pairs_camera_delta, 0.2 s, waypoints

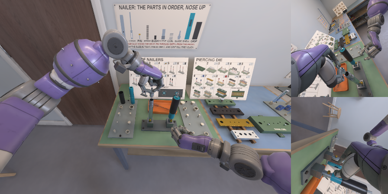R 146 147 450, -22 -36 91, -97 16 -17, 12, tips 15 28 124, 15 66 125, 6 43 74, -10 40 66. L 29 -20 412, 6 74 68, -97 20 -13, 0, tips 18 -34 107, 19 -55 108, 6 -44 66, -10 -41 59. Base. Head 10 42. Camera 1295, 0 -74 -67

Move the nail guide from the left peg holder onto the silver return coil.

R: position x=+0 y=+0 z=+0 grip=-1 thumb thumb_x=+0 thumb_y=+0 thumb_z=+0 index index_x=+0 index_y=+0 index_z=+0 middle middle_x=+0 middle_y=+0 middle_z=+0 ring ring_x=+0 ring_y=+0 ring_z=+0 | L: position x=+0 y=+3 z=+3 rotation rx=+0.1 ry=+0.1 rz=-0.1 grip=-1 thumb thumb_x=+0 thumb_y=-3 thumb_z=-2 index index_x=+1 index_y=+5 index_z=-3 middle middle_x=+0 middle_y=+0 middle_z=+0 ring ring_x=+0 ring_y=+0 ring_z=+0
